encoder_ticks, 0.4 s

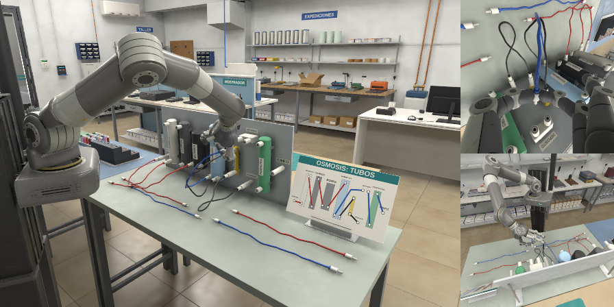R joints 49 58 66 104 -29 46 -105, 627 150 273, 9 64 -76, -28 75 60, 6, tips 0 -17 158, 30 94 177, 0 12 161, -30 95 177. Torso joints 928. Base. Camera 224 -1013 670, 34 89 -31, 93 -36 -1
2608,2704,2801,3226,1718,2569,853,6,0,-17,158,30,94,177,0,12,161,-30,95,177,928,0,0,2048

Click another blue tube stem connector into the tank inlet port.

2485,2786,2802,3025,1685,2731,744,0,0,4,143,30,94,177,0,-21,135,-30,94,176,928,0,0,2048
